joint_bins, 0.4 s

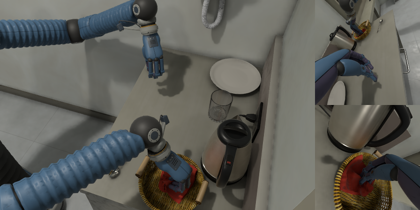R joints 97 -6 -95 60 -123 74 -104, 875 284 784, -5 1 -100, 100 -7 -5, 0, tips 14 30 144, 24 45 143, 7 45 143, -10 42 138. L joints 23 60 14 106 84 -94 -28, 605 609 860, -4 3 -100, -73 68 5, 21, tips 15 -24 145, 23 -59 142, 6 -59 142, -10 -60 137. Torso joints 234. Camera 1013 -76 1613, -31 56 -77, 88 48 -1

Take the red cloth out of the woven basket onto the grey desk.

139 129 134 133 136 138 126 0 128 128 128 128 128 128 128 128 128 128 128 128 128 128 128 128 128 128 128 46 128 128 128 128 128 128 128 128 128 128 128 128 128
